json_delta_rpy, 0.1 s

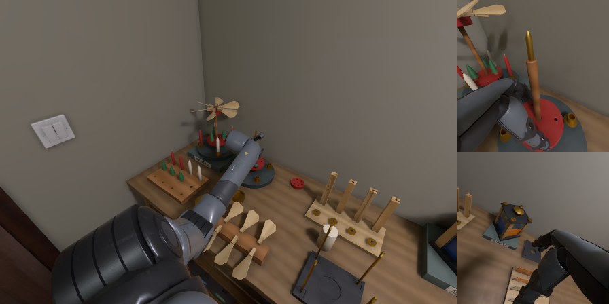R 550 -255 1149, 0 0 -100, 100 0 0, 96, tips 17 -13 122, 29 106 123, 6 107 125, -18 107 121. L 616 602 903, 44 -20 -88, -32 -95 6, 51, tips 16 2 124, 27 -87 125, 6 -45 64, -14 -42 57. Base. Head 54 36. Camera 102 71 1472, 48 65 -59, 81 -59 0

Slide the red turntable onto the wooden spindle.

{"left": {"position": {"x": 0.1, "y": -0.1, "z": -1.0}, "grip": 0.37}}
